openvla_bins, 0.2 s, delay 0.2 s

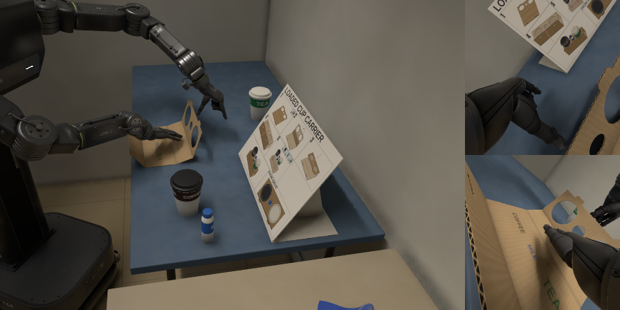R -261 -22 1387, 5 76 65, 66 -51 55, 24, tips 47 87 63, 22 121 81, 4 126 88, -16 122 82, -33 101 74. L -72 -145 1400, -10 81 58, -99 -15 4, 61, tips 14 12 102, 13 -88 104, 6 -37 62, -8 -34 56, -18 -33 49. Base. Camera 1550, 4 -82 -57

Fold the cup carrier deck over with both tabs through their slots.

120 135 131 126 128 129 80 128 128 128 128 128 128 128 128 128 128 128 128 128 128 128 127 128 128 128 128 128 192 128 128 128 128 128 128 128 128 128 128 128 128 128 128 128 128 128 128
